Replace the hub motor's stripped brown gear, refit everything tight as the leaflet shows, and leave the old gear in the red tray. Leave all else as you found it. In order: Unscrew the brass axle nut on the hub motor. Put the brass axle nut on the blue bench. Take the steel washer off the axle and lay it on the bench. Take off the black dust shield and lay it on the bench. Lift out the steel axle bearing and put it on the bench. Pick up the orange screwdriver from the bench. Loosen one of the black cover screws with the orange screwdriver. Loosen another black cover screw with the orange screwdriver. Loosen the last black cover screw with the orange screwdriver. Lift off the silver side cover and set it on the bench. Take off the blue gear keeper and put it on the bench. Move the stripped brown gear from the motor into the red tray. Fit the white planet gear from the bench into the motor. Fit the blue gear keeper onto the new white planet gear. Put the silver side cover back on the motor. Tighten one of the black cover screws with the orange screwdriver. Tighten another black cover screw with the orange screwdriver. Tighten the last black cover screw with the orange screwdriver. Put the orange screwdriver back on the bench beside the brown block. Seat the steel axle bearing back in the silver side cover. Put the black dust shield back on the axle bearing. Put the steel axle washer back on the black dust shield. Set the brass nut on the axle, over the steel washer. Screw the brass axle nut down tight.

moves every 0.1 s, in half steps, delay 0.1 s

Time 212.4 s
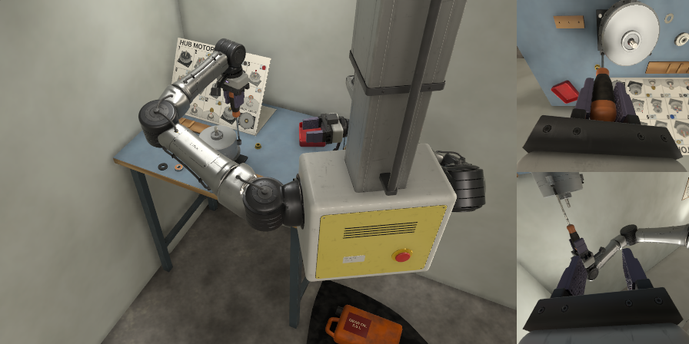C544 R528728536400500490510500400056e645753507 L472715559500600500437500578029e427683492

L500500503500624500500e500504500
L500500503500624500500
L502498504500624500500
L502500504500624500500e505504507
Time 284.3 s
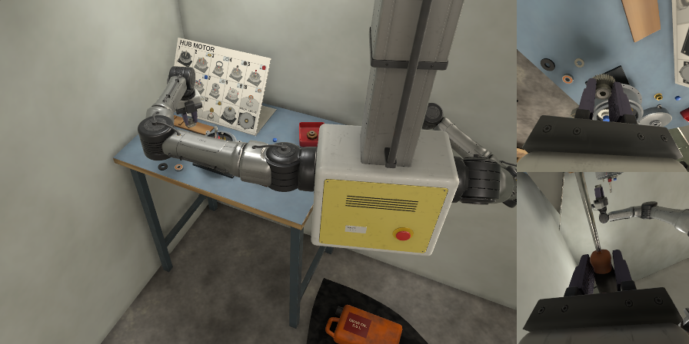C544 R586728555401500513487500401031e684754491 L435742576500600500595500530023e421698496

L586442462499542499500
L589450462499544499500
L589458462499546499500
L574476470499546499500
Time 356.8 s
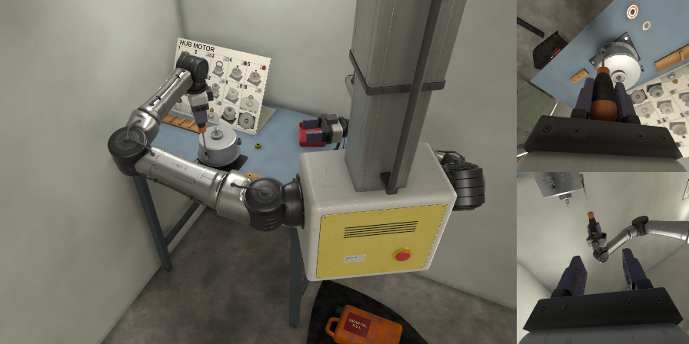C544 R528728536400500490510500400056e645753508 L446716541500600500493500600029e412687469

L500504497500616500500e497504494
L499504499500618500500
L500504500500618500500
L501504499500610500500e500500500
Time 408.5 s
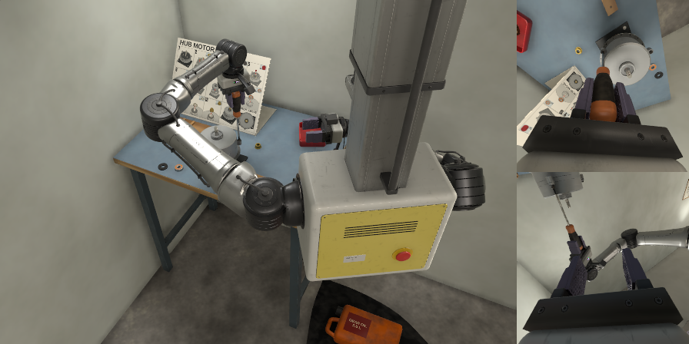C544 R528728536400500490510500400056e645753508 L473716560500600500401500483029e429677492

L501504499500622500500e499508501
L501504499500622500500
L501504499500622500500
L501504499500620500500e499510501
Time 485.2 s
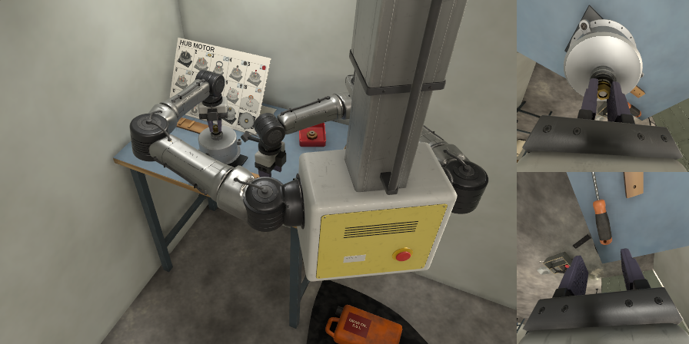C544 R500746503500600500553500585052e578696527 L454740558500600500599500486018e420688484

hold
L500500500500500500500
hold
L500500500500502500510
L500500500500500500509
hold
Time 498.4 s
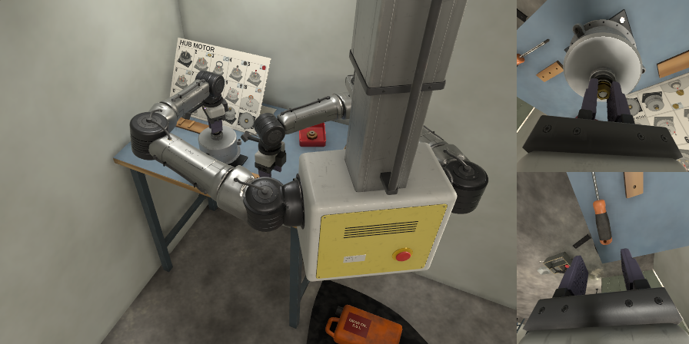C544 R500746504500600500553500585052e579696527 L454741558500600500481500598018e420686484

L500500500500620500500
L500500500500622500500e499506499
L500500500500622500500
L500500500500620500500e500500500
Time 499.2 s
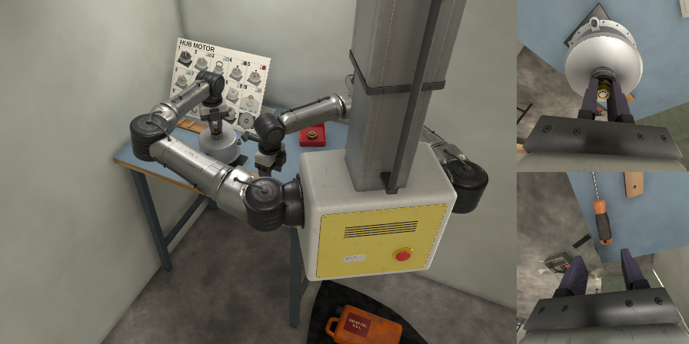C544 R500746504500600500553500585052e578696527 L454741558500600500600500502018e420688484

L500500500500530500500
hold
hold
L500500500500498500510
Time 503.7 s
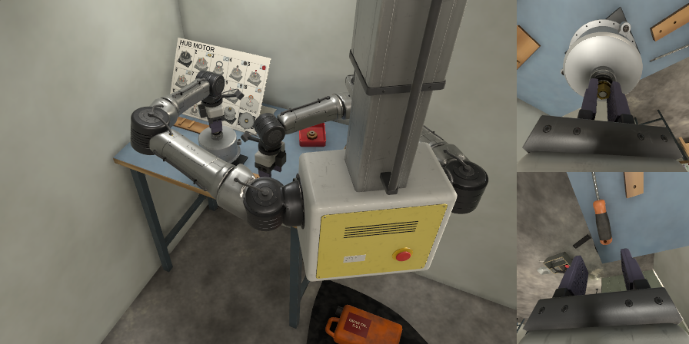C544 R500746503500600500553500585052e578696527 L454741558500600500531500405018e421682485

L500502500500548500500e500500500
L500502500500592500500
L500502500500616500500e499504499
L500502500500620500500
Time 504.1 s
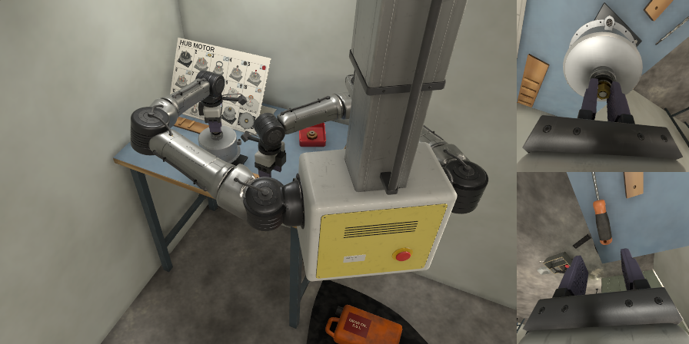C544 R500746504500600500553500585052e578696527 L454741558500600500477500403018e421683485

L500502500500620500500
L500502500500620500500e499504499
L500502500500620500500
L500502500500622500500
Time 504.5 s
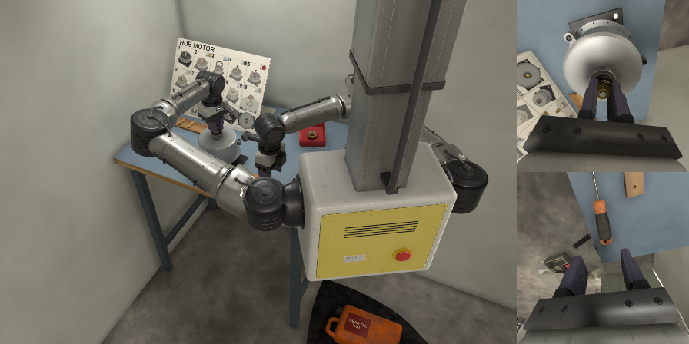C544 R500746504500600500553500585052e578695527 L454741558500600500411500455018e421684484

L500502500500622500500e499506499
L500502500500620500500
L500502500500620500500
L500502500500620500500e499504499
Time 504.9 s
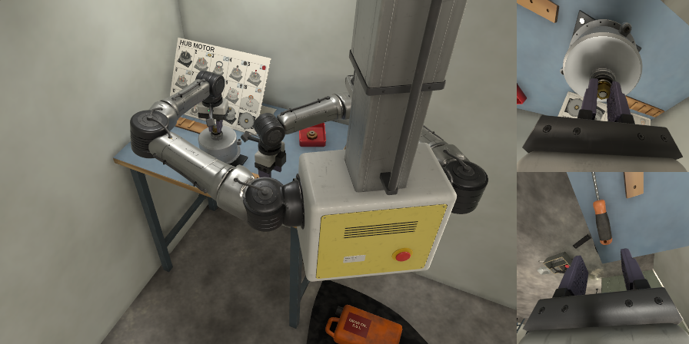C544 R500746503500600500553500585052e578696527 L454741558500600500413500549018e421686484

L500502500500620500500
L500502500500622500500
L500502500500622500500e499504499
L500502500500620500500
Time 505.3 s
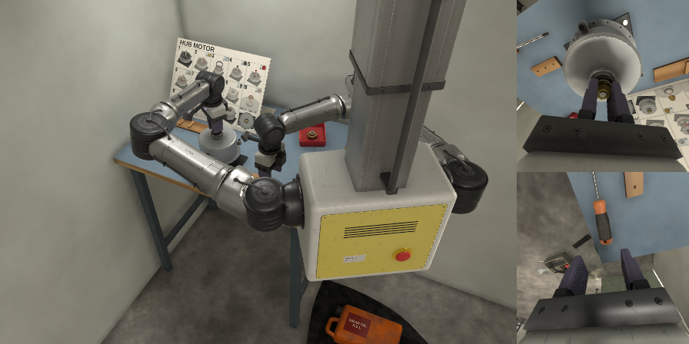C544 R500746504500600500553500585052e579696527 L454741558500600500471500596018e420686484

L500502500500620500500
L500502500500620500500e500502500
L500502500500620500500
L500502500500622500500
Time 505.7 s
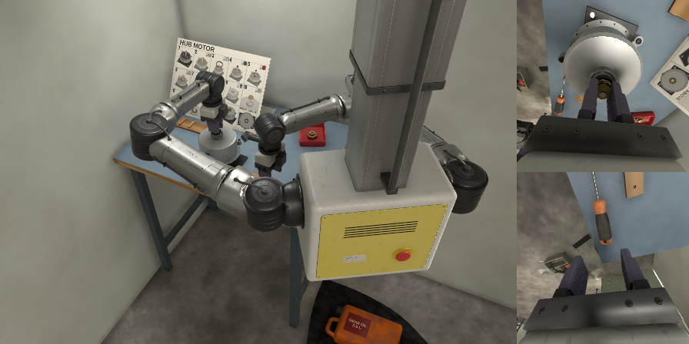C544 R500746504500600500553500585052e578696527 L454741558500600500555500584018e420687484

L500502500500620500500e499506499
L500502500500620500500
L500502500500620500500e500500500
L500502500500614500500
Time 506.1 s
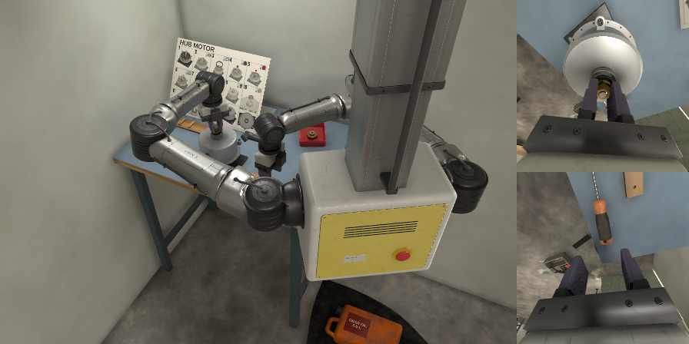C544 R500746504500600500553500585052e578695527 L454741558500600500599500512018e420688484

L500502500500572500500
L500502500500528500500
hold
hold
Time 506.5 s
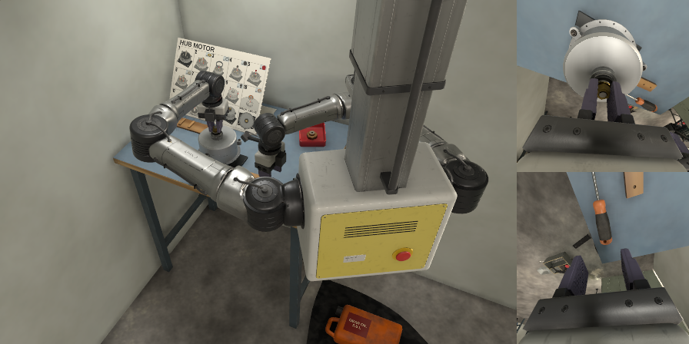C544 R500746504500600500553500585052e578695527 L454741558500600500598500480018e420688484

L500502500500500500510
L500502500500500500509
hold
hold
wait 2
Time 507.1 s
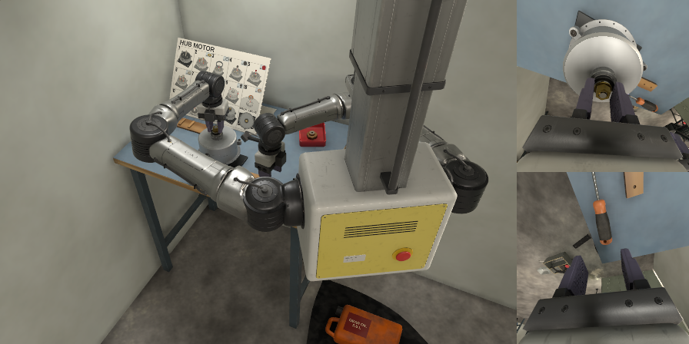C544 R500746503500600500553500585052e578695527 L454741558500600500598500480027e420689484

L500498500500492500500
L500498500500452500500
L500500500500408500500e501494501
L500502500500384500500
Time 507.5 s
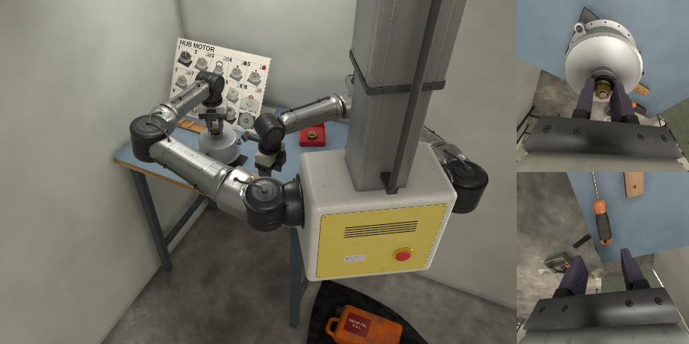C544 R500746503500600500553500585052e578696527 L454741558500600500599500513027e420688484

L500500500500380500500
L500498500500380500500e501492501
L500498500500380500500
L500498500500380500500
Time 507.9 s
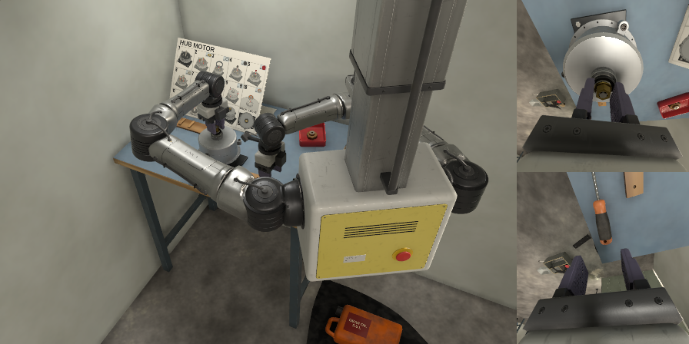C544 R500746503500600500553500585052e578695527 L454741558500600500554500584027e420687484

L500502500500378500500e501494501
L500502500499380501500
L500500500500380500500
L500500500500380500500e501496501
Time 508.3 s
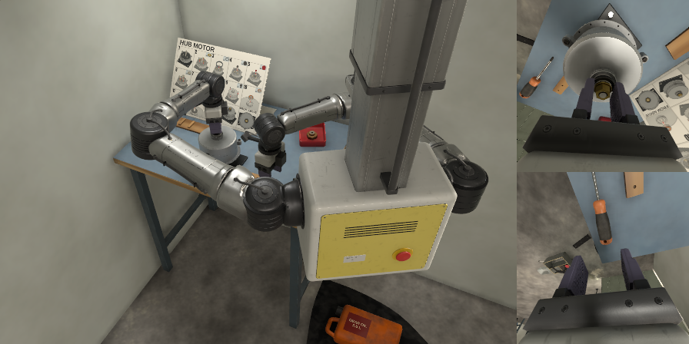C544 R500746504500600500553500585052e578695527 L454741558500600500471500596027e421686484

L500500500500378500500
L500498500500378500500
L500500500500380500500e501494501
L500500500500380500500
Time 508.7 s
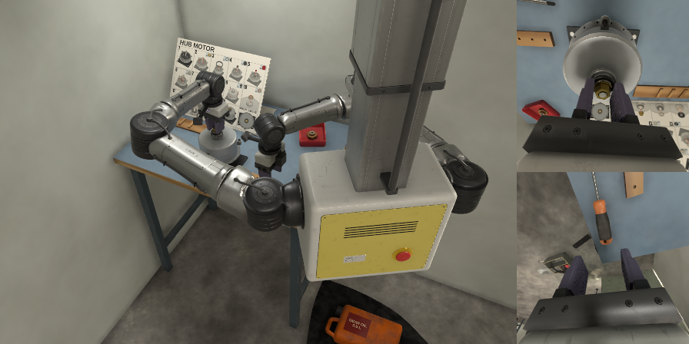C544 R500746503500600500553500585052e578696527 L454741558500600500408500538027e421685484

L500500500500380500500e503490503
L500500500500380500500
L500498500501380499500
L500500500501380499500e501494501
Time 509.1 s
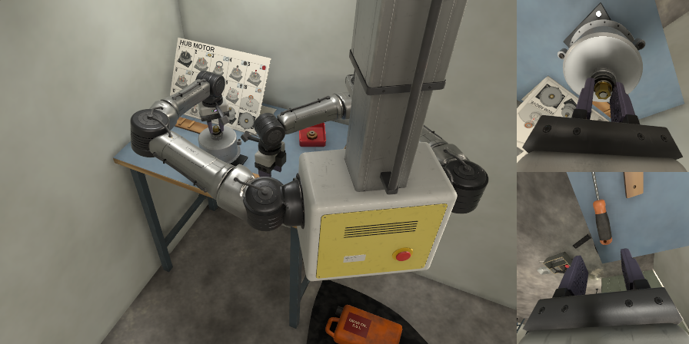C544 R500746504500600500553500585052e578695527 L454741558500600500411500454027e421684484

L499500499500380500500
L500500500500378500500
L500500500500380500500e503492503
L500500500500380500500
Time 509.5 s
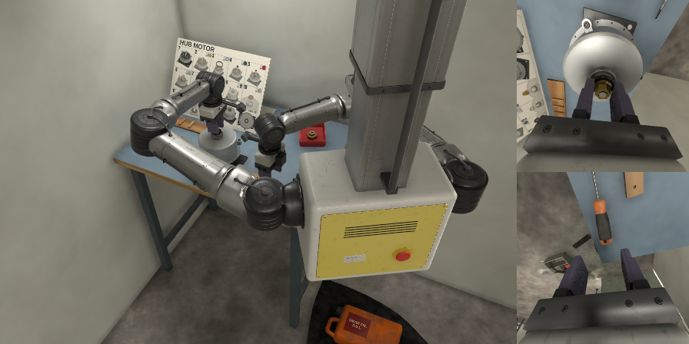C544 R500746503500600500553500585052e578695527 L454741558500600500478500402027e421683484

L500500500500388500500
L500502500500428500500
L500500500500472500500
hold
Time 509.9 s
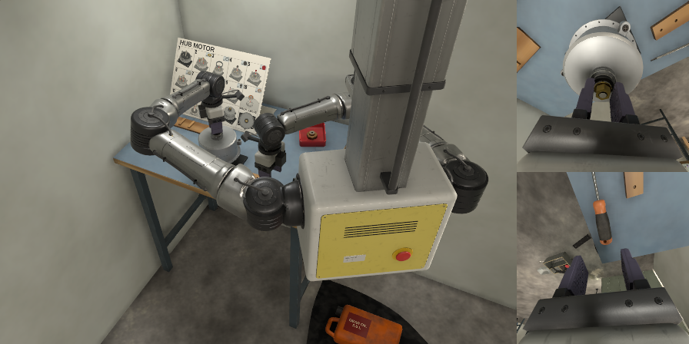C544 R500746503500600500553500585052e578695527 L454741558500600500532500405027e421682485

hold
L500500500500500500473
hold
hold
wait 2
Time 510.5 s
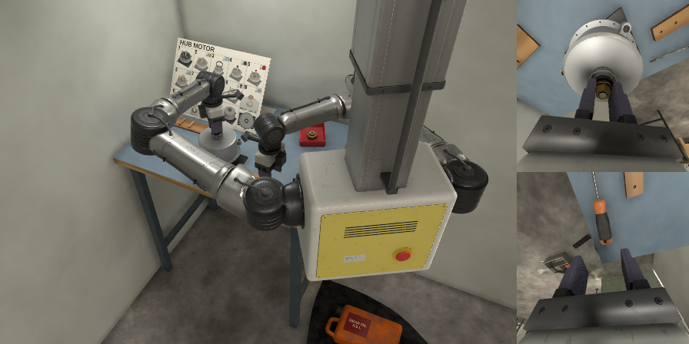C544 R500746503500600500553500585052e578695527 L454741558500600500532500405019e421682485

hold
L500500500500508500500
L500500500500546500500e501496501
L500500500500586500500
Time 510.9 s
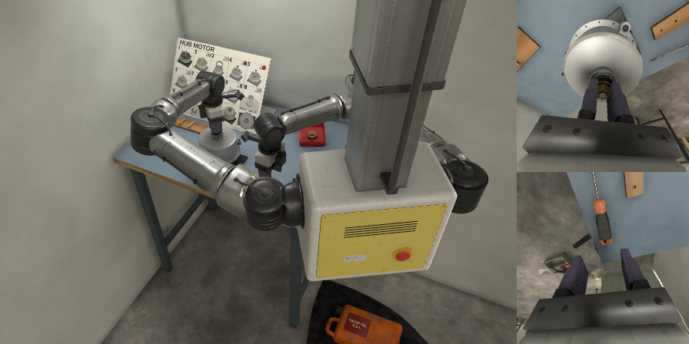C544 R500746503500600500553500585052e578695527 L454741558500600500519500402018e421682485

L500500500500606500500
L500500500500608500500e499504499
L500500500500610500500
L500500500500610500500
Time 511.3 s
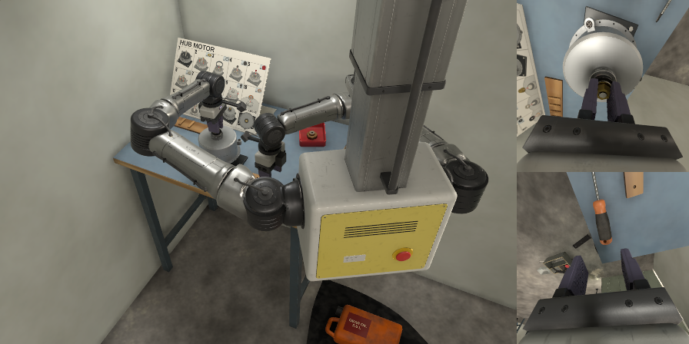C544 R500746503500600500553500585052e578696527 L454741558500600500445500417018e421683485

L500500500500612500500e499504499
L500500500500612500500
L500500500500610500500
L500500500500610500500e499504499
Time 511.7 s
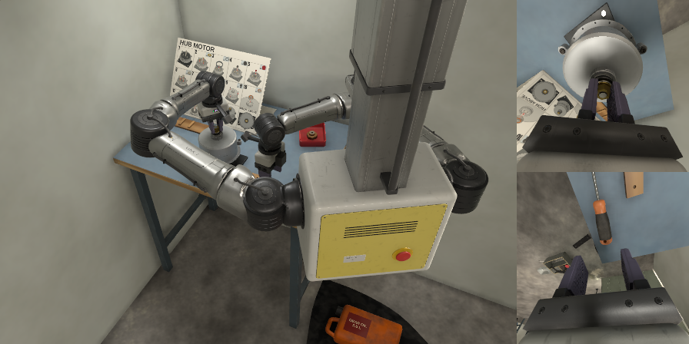C544 R500746503500600500553500585052e578696527 L454741558500600500402500482018e421685484

L500500500500610500500
L500500500500610500500
L500500500500610500500e499506499
L500500500500610500500
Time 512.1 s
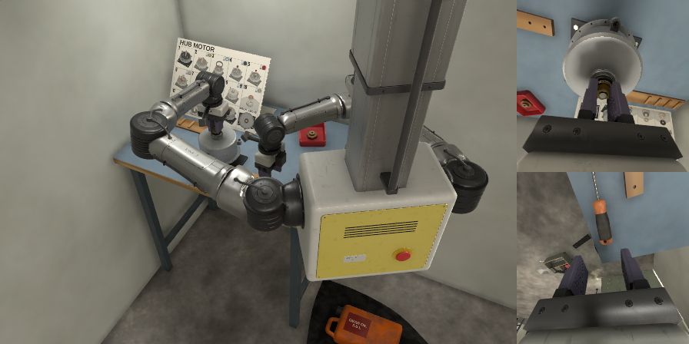C544 R500746504500600500553500585052e579696527 L454741558500600500425500566018e421686484

L500500500500610500500e500500500
L500500500500610500500
L500500500500610500500
L500500500500610500500e500502500
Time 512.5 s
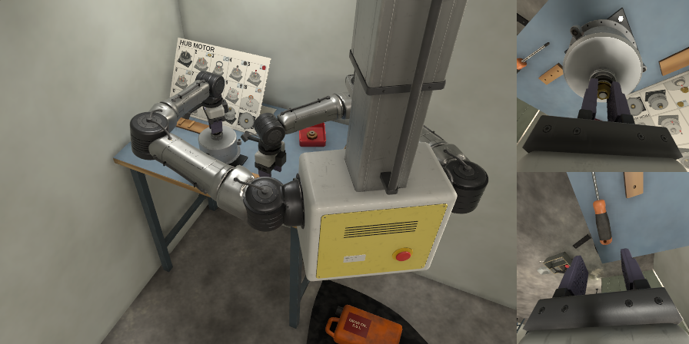C544 R500746503500600500553500585052e578695527 L454741558500600500485500599018e420687484

L500500500500610500500
L500500500500604500500
L500500500500568500500
hold
